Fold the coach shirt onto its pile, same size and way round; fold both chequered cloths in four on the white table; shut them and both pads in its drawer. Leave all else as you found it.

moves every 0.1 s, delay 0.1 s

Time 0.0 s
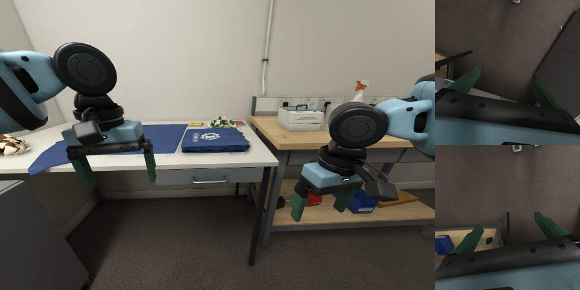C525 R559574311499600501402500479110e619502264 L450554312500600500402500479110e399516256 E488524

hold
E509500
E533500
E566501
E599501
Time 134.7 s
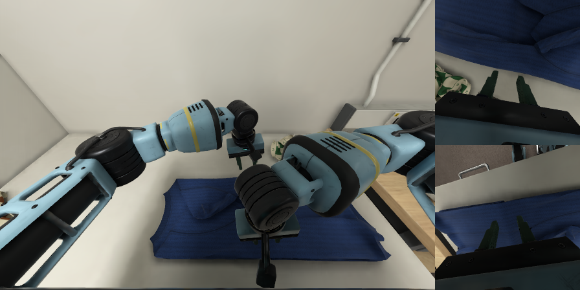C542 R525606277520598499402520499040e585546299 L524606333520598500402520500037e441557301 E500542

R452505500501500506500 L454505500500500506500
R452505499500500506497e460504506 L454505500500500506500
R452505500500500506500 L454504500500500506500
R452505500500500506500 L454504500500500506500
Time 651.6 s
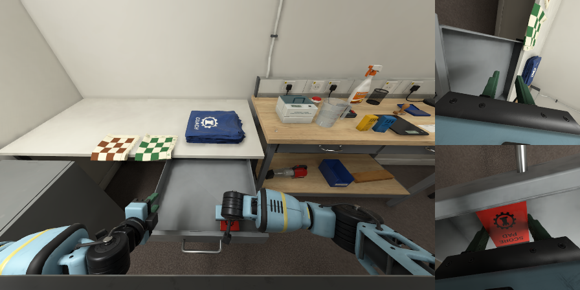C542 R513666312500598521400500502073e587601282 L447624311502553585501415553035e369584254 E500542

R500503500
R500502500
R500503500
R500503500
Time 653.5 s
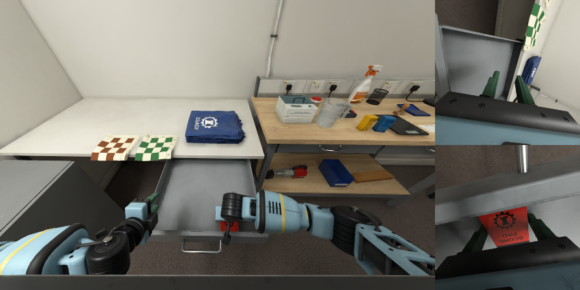C542 R513668312500598521400500502090e586602281 L447624311502553585501415553035e369584254 E500542

R501491499
R501478500
R501468500
R500466499
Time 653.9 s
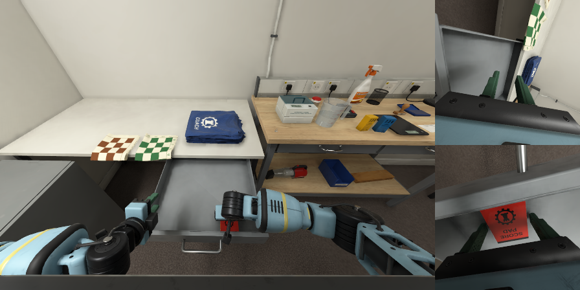C542 R513663312500598521400500502090e587601282 L447624311502553585501415553035e369584254 E500542

R500467500500499499500
R500469501501498499500e501486510 L500500501
R501474503503495497497 L501501504500500500503
R501481506506491494500 L503502508
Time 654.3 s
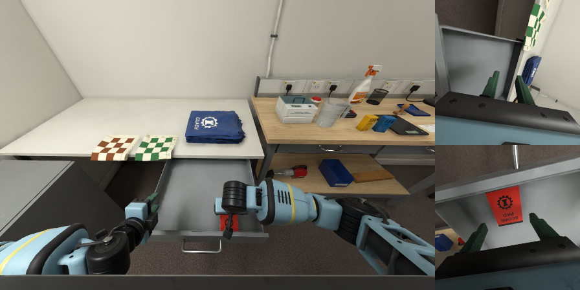C542 R513648313500597522400501499090e588594286 L447624312502553585501415553035e370584254 E500542

R500486508508488492497 L503503510
R499487509510487492500 L503502511
R499487508510487492500 L503502511500500500504
R499487508509487491500 L503502510
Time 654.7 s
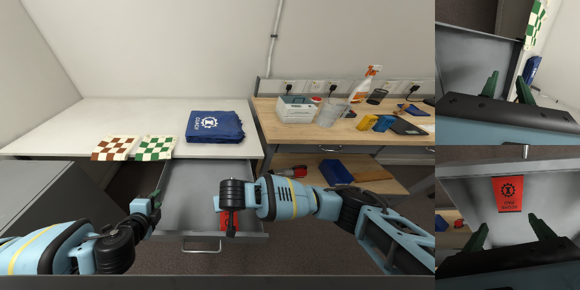C542 R513641316506594535402513483086e586590290 L448625316502553585501415553042e371585257 E500542

R499486509509487491497 L503503510500500500503
R499487509509487492500 L503503511
R499487508509486492500 L503503511
R499486508509486492500 L504502510
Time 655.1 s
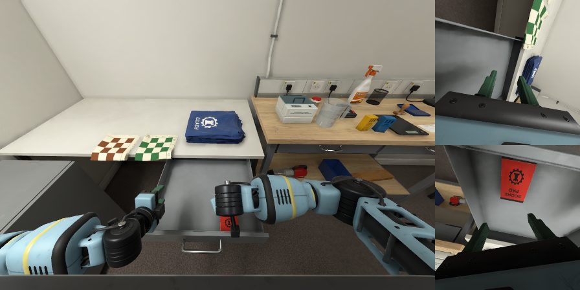C542 R513636319509588547409526469083e585586293 L449626320502553585501415553045e373585258 E500542

R498486508509487492497e498484508 L503502510500500500505
R498486509510487492500e498483508 L503503511
R497489509509487492500 L503503511
R495494510509487492500 L504503510501500500500
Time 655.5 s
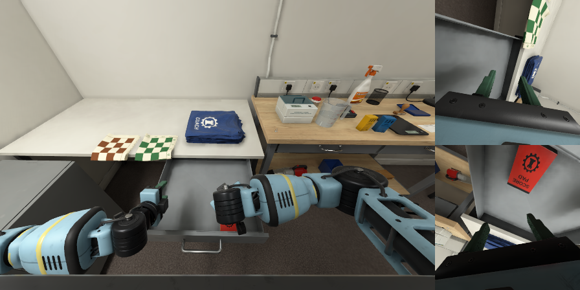C542 R512630323508578562423544455080e584578297 L451628325502553585501415553050e375586261 E500542

R493499511509487492497 L504503510503499500505
R491502512509487492500 L504504510503498500500
R490503512509486492500 L504504510503499501500
R490503512510486492500 L504503510503499501500
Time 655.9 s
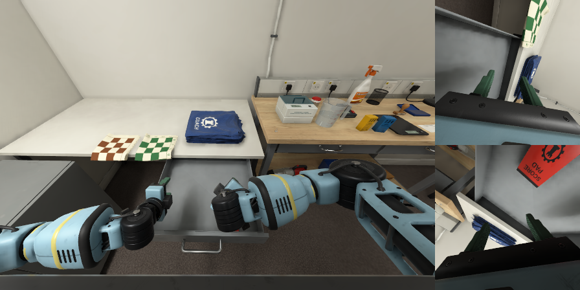C542 R509629328504569572437557448077e582576298 L452629329501551586501414551055e377588263 E500542

R491503512510487492500 L504504509503499500505
R490503511509487492500e492492505 L504503510503499500500
R489503511509487492496 L504503510503499500500e508503507
R489503511509487492500 L504504510503498500500
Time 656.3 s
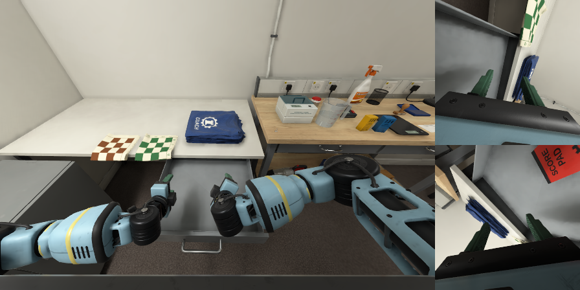C542 R505630332497558581455572447077e579573300 L454630333499547588501412547060e380591265 E500542

R490503512509487492500 L504503510503498501505
R490504511509486492500 L504504509503499501500
R490503511509486492500 L504503510503499500500
R489503510509486492500 L504504510503499500500
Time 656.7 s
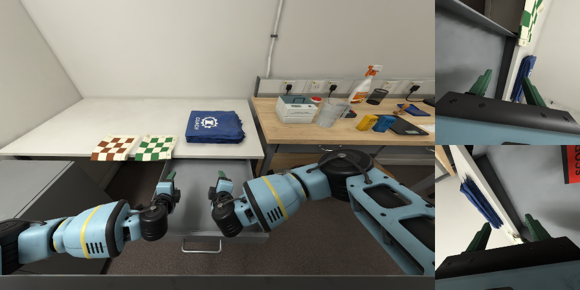C542 R500632337486548587475583450073e576571301 L456632338497543590501410543065e384593267 E500542

R490503510509488492497 L503503509503499500504
R491503509508489493500 L503503508503499500500
R493502506506491495500e495495502 L503502506
R495501505504494497500 L502502505501499501500
